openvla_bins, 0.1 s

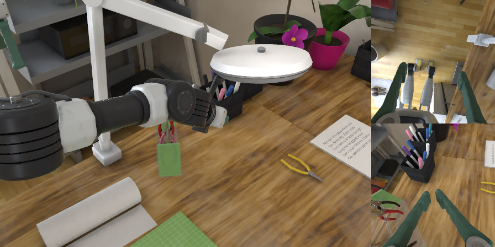R 83 -12 1023, 29 9 95, 92 26 -30, 14. L -481 -188 1027, 1 77 64, 65 48 -58, 124. Camera 783, -1 -77 -64

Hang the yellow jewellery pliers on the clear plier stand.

145 136 130 129 140 136 28 128 128 128 128 128 128 255
